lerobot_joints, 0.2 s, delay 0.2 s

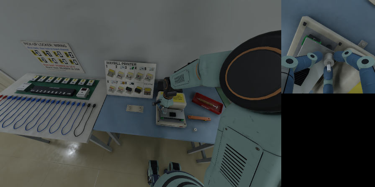R joints -12 18 116 -3 37 15, 400 88 102, 0 0 -100, 100 -1 0, 24, tips 0 -20 146, 17 10 146, -17 10 146. Torso joints 250. Base. Camera 50 217 692, 63 6 -78, 9 -100 0
{"j1.pos": -11.8, "j2.pos": 18.4, "j3.pos": 116.1, "j4.pos": -2.9, "j5.pos": 36.8, "j6.pos": 14.7, "grip.pos": 17, "thumb_x.pos": 0.0, "thumb_y.pos": -19.7, "thumb_z.pos": 146.2, "index_x.pos": 17.3, "index_y.pos": 10.0, "index_z.pos": 146.1, "middle_x.pos": -17.0, "middle_y.pos": 10.1, "middle_z.pos": 146.1, "t1.pos": 249.7, "forward.pos": 0.0, "left.pos": 0.0, "turn_left.pos": 0.0}

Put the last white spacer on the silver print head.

{"j1.pos": -11.9, "j2.pos": 15.6, "j3.pos": 115.0, "j4.pos": -2.7, "j5.pos": 40.8, "j6.pos": 14.5, "grip.pos": 18, "thumb_x.pos": 0.0, "thumb_y.pos": -19.8, "thumb_z.pos": 146.2, "index_x.pos": 18.2, "index_y.pos": 10.0, "index_z.pos": 146.1, "middle_x.pos": -17.4, "middle_y.pos": 10.2, "middle_z.pos": 146.1, "t1.pos": 249.8, "forward.pos": 0.2, "left.pos": 0.1, "turn_left.pos": 0.0}
